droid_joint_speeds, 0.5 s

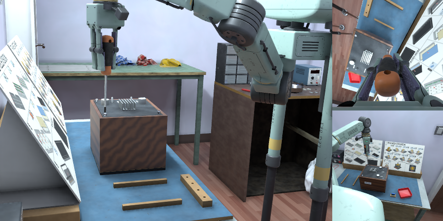R joints -51 123 80 72 61 108 -145, 754 76 311, 0 0 -100, 89 45 0, 29. Torso joints 612. Base. Camera 869 1120 441, -25 -94 -24, -97 25 4

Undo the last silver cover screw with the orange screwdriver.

[0.04, -0.16, -0.21, 0.00, 0.21, 0.16, 1.87, 1.00, 0.000, 0.000, 0.000, 0.000]
